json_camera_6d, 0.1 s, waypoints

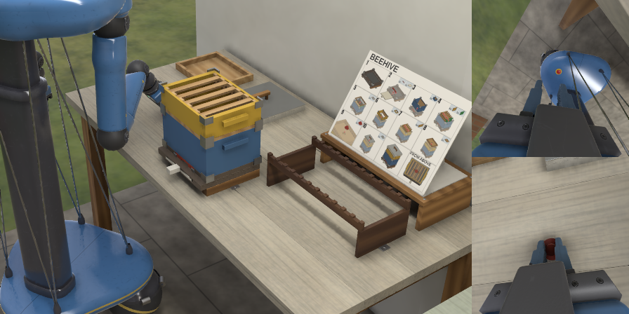R -248 -172 2748, 41 57 71, 57 45 -69, 20. L -721 -155 2770, -1 83 55, 90 25 -36, 32. Base. Camera 1381, 1 -84 -54
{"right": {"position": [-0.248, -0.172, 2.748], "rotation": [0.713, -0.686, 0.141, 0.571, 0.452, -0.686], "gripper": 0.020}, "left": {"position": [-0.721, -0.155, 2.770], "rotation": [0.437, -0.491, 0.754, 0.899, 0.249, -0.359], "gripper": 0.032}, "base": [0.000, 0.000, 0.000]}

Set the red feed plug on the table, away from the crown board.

{"right": {"position": [-0.248, -0.171, 2.749], "rotation": [0.716, -0.682, 0.147, 0.569, 0.450, -0.688], "gripper": 0.000}, "left": {"position": [-0.721, -0.156, 2.770], "rotation": [0.437, -0.491, 0.754, 0.899, 0.248, -0.360], "gripper": 0.032}, "base": [0.001, 0.000, 0.000]}
